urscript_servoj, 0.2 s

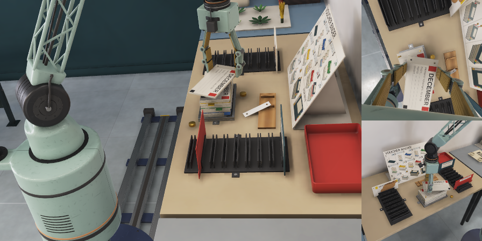R joints 55 26 118 -1 35 -31, 396 -523 131, 0 -1 -100, -40 -92 1, 104. Torso joints 12. Camera -1107 -678 942, 81 19 -56, 13 -98 -13
servoj([0.9567, 0.4540, 2.0643, -0.0109, 0.6184, -0.5394])
rq_move(105)
set_torso([0.012])

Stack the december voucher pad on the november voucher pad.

servoj([0.9386, 0.4437, 2.0886, 0.0000, 0.6136, -0.7892])
rq_move(122)
